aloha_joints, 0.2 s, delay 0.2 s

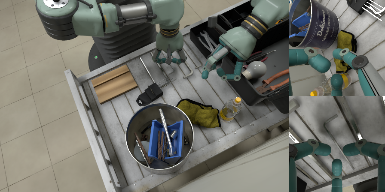R joints 85 2 -102 85 -122 92 28, 465 70 19, 0 0 -100, -87 -49 0, 22, tips 0 -19 133, 17 10 132, -16 10 133. L joints 60 21 -32 63 -126 104 153, 642 93 136, 9 -77 -63, -93 16 -33, 10, tips 0 0 147, 16 -10 108, -16 -9 108. Torso joints 206. Base. Camera 858 -147 643, -43 9 -90, 44 89 -12
[1.050, 0.370, -0.560, 1.092, -2.199, 1.808, 2.674, 0.07, 0.000, 0.000, 0.147, 0.016, -0.010, 0.108, -0.016, -0.009, 0.108, 1.479, 0.027, -1.785, 1.479, -2.127, 1.608, 0.485, 0.16, 0.000, -0.019, 0.133, 0.017, 0.010, 0.132, -0.016, 0.010, 0.133, 0.206, 0.000, 0.000, 0.000]

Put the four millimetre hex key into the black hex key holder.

[1.050, 0.368, -0.561, 1.089, -2.200, 1.806, 2.673, 0.07, 0.000, 0.000, 0.147, 0.016, -0.010, 0.108, -0.016, -0.010, 0.108, 1.442, 0.021, -1.801, 1.452, -2.146, 1.578, 0.486, 0.16, 0.000, -0.019, 0.132, 0.017, 0.010, 0.132, -0.017, 0.010, 0.132, 0.206, 0.000, 0.000, 0.000]
